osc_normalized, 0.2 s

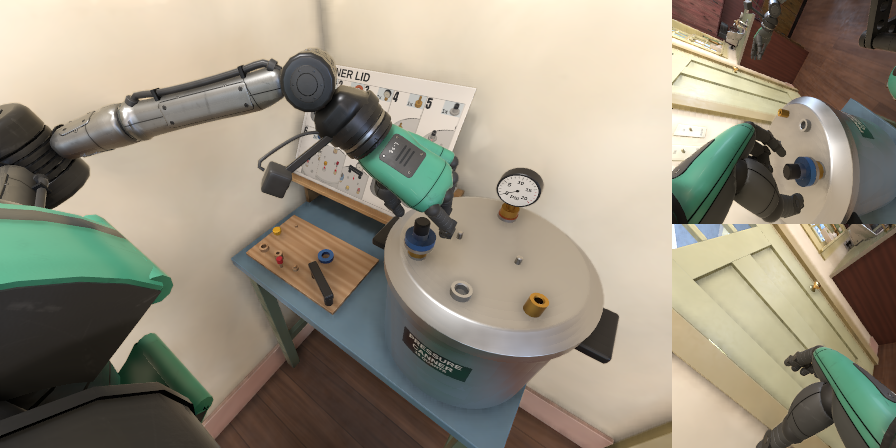R 365 -452 282, 96 22 -16, 23 -97 6, 96, tips 15 -12 123, 21 106 124, 4 106 125, -13 107 122, -28 104 102. L 409 157 330, 43 -3 -90, 7 100 0, 35, tips 15 -12 125, 15 -80 126, 6 -43 68, -10 -42 59, -21 -40 54. Base. Head 38 38. Camera 120 53 606, 55 48 -68, 61 -79 -7

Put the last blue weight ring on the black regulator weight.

[0.000, 0.000, 0.000, 0.000, 0.000, 0.000, -1.00, 0.000, 0.000, 0.000, 0.000, 0.000, 0.000, 0.000, 0.000, 0.000, 0.000, 0.000, 0.000, 0.000, 0.000, 0.000, 0.122, 0.140, 0.081, 0.000, -0.001, 0.079, 0.25, 0.000, 0.000, 0.000, 0.000, 0.000, 0.000, 0.000, -0.006, 0.016, -0.002, -0.001, 0.021, 0.000, 0.000, 0.000, 0.000, 0.000, 0.000, 0.000, 0.000]
